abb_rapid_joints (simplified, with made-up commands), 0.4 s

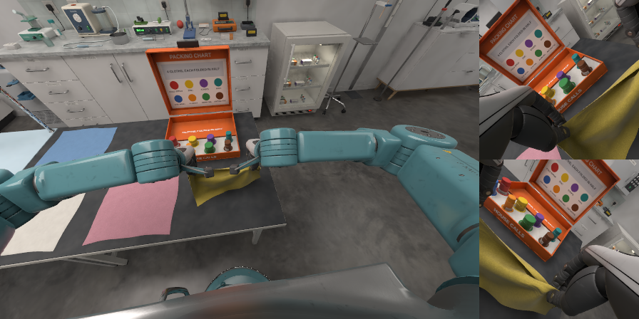R joints 76 34 -82 127 35 -96 86, 447 -94 105, -1 0 -100, 100 0 -1, 0, tips 16 41 123, 21 55 125, 4 55 125. L joints 74 34 -80 128 34 -97 85, 447 96 106, 0 0 -100, -100 0 0, 0, tips 18 -48 122, 21 -59 127, 4 -49 123. Torso joints 277. Base. Head -8 52. Camera 154 -10 525, 61 -9 -79, -14 -99 0
T_ROB_R: MoveAbsJ [75.7,34.5,-82.1,127.4,34.8,-95.8,86.3], v10, fine, tool0;
T_ROB_R: g_MoveTo 0.0;
T_ROB_R: Set_thumb [16.4,40.7,123.1];
T_ROB_R: Set_index [21.1,54.9,125.2];
T_ROB_R: Set_middle [3.5,54.6,125.1];
T_ROB_L: MoveAbsJ [73.8,34.4,-80.1,127.7,33.9,-97.0,84.7], v10, fine, tool0;
T_ROB_L: g_MoveTo 0.0;
T_ROB_L: Set_thumb [18.3,-47.6,121.8];
T_ROB_L: Set_index [20.9,-59.1,126.9];
T_ROB_L: Set_middle [3.9,-49.2,123.3];
Set_torso [277.1];
Set_base [0.0,0.0,0.0];
Set_head [-7.9,52.0];

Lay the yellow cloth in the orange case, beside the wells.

T_ROB_R: MoveAbsJ [73.5,34.3,-83.9,125.6,31.1,-93.5,86.3], v60, fine, tool0;
T_ROB_R: Set_thumb [18.5,66.0,110.8];
T_ROB_R: Set_index [19.5,34.7,115.2];
T_ROB_R: Set_middle [4.5,44.8,120.2];
T_ROB_L: MoveAbsJ [71.4,34.4,-81.8,125.7,30.3,-94.3,84.6], v60, fine, tool0;
T_ROB_L: Set_thumb [18.9,-69.8,109.9];
T_ROB_L: Set_index [19.0,-33.6,115.5];
T_ROB_L: Set_middle [4.6,-44.1,120.8];
